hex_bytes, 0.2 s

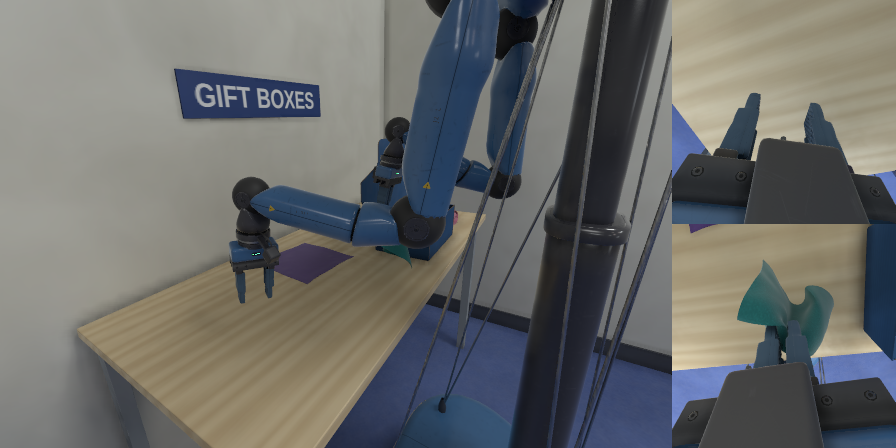R 133 248 923, -19 98 3, 55 8 83, 10. L -193 354 613, -10 99 4, 90 7 43, 48. Base. Camera 471, -1 31 95, 100 4 0

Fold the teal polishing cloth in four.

800800800800800800F0B8008008008008008007C2800800800
